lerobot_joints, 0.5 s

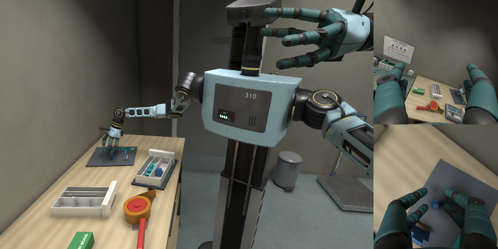R joints -42 34 64 74 -109 65 -137, 152 -713 83, 41 -14 -90, -33 -94 -1, 30, tips 19 -23 131, 19 24 131, -19 24 131, -19 -23 131. L joints 57 46 5 128 -80 73 -57, 380 136 691, 48 -87 -7, -80 -47 38, 112, tips 19 66 131, 19 -66 131, -19 -66 131, -19 66 131. Torso joints 861. Base. Camera 800 223 679, -78 -50 -37, -55 83 4
{"right_j1.pos": -42.2, "right_j2.pos": 33.5, "right_j3.pos": 63.5, "right_j4.pos": 73.8, "right_j5.pos": -109.1, "right_j6.pos": 65.5, "right_j7.pos": -136.8, "right_grip.pos": 27, "right_thumb_x.pos": 18.5, "right_thumb_y.pos": -23.0, "right_thumb_z.pos": 131.1, "right_index_x.pos": 18.6, "right_index_y.pos": 23.5, "right_index_z.pos": 130.8, "right_middle_x.pos": -18.6, "right_middle_y.pos": 23.6, "right_middle_z.pos": 131.2, "right_ring_x.pos": -18.6, "right_ring_y.pos": -23.4, "right_ring_z.pos": 130.9, "left_j1.pos": 57.4, "left_j2.pos": 45.6, "left_j3.pos": 4.6, "left_j4.pos": 128.2, "left_j5.pos": -79.7, "left_j6.pos": 73.1, "left_j7.pos": -57.0, "left_grip.pos": 100, "left_thumb_x.pos": 18.6, "left_thumb_y.pos": 66.1, "left_thumb_z.pos": 131.0, "left_index_x.pos": 18.6, "left_index_y.pos": -66.1, "left_index_z.pos": 131.0, "left_middle_x.pos": -18.6, "left_middle_y.pos": -66.1, "left_middle_z.pos": 131.0, "left_ring_x.pos": -18.6, "left_ring_y.pos": 66.2, "left_ring_z.pos": 131.0, "t1.pos": 861.0, "forward.pos": 0.0, "left.pos": 0.0, "turn_left.pos": 0.0}

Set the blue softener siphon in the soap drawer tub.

{"right_j1.pos": -41.1, "right_j2.pos": 33.0, "right_j3.pos": 62.1, "right_j4.pos": 72.2, "right_j5.pos": -109.6, "right_j6.pos": 63.4, "right_j7.pos": -138.0, "right_grip.pos": 16, "right_thumb_x.pos": 18.5, "right_thumb_y.pos": -14.7, "right_thumb_z.pos": 131.2, "right_index_x.pos": 18.6, "right_index_y.pos": 17.1, "right_index_z.pos": 130.8, "right_middle_x.pos": -18.6, "right_middle_y.pos": 15.7, "right_middle_z.pos": 131.2, "right_ring_x.pos": -18.6, "right_ring_y.pos": -15.6, "right_ring_z.pos": 130.9, "left_j1.pos": 57.4, "left_j2.pos": 45.6, "left_j3.pos": 4.6, "left_j4.pos": 128.2, "left_j5.pos": -79.7, "left_j6.pos": 73.1, "left_j7.pos": -57.0, "left_grip.pos": 100, "left_thumb_x.pos": 18.6, "left_thumb_y.pos": 66.1, "left_thumb_z.pos": 131.0, "left_index_x.pos": 18.6, "left_index_y.pos": -66.2, "left_index_z.pos": 131.0, "left_middle_x.pos": -18.6, "left_middle_y.pos": -66.2, "left_middle_z.pos": 131.0, "left_ring_x.pos": -18.6, "left_ring_y.pos": 66.2, "left_ring_z.pos": 131.0, "t1.pos": 861.0, "forward.pos": 0.1, "left.pos": 0.1, "turn_left.pos": 0.0}
